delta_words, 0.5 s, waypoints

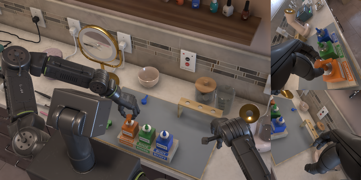R 203 1057 708, 0 100 1, -5 -1 100, 46, tips 12 10 104, 20 68 105, 5 69 106, -8 34 55, -18 33 50. L -96 1166 899, 1 100 -1, -99 1 15, 16, tips 13 -24 104, 20 -53 105, 6 -52 105, -8 -36 47, -19 -35 43. Base. Camera 2192, -5 75 66, 100 6 0

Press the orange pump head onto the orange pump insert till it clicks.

R away 1 tipaway 0 close 1t500500500i501500500m500500500r500500500l500500499 L down 11 tipaway 0 close 15t504472488i497516494m499514493r500501501l501501500 B500500500
